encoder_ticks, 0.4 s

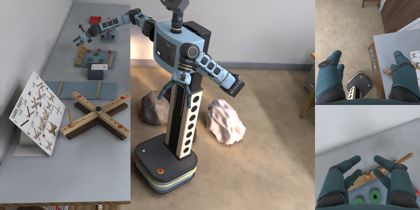R joints 103 108 -121 86 -141 37 -24, 370 -771 157, 43 -64 -64, -83 -56 0, 28, tips 19 -22 131, 19 22 131, -19 22 131, -19 -22 131. L joints 129 91 -89 114 -97 109 -23, 402 469 436, 42 24 -88, 73 -67 16, 112, tips 19 66 131, 19 -66 131, -19 -66 131, -19 66 131. Torso joints 758. Base. Camera 1076 1238 1196, -48 -63 -61, -83 56 7
3222,3274,669,3026,444,2471,1780,28,19,-22,131,19,22,131,-19,22,131,-19,-22,131,3521,3085,1035,3350,939,3288,1785,112,19,66,131,19,-66,131,-19,-66,131,-19,66,131,758,0,0,2048

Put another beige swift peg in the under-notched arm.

3217,3253,627,3005,416,2439,1835,18,19,-17,131,19,17,131,-19,17,131,-19,-17,131,3523,3079,1038,3344,941,3293,1784,112,19,66,131,19,-66,131,-19,-66,131,-19,66,131,755,0,0,2048
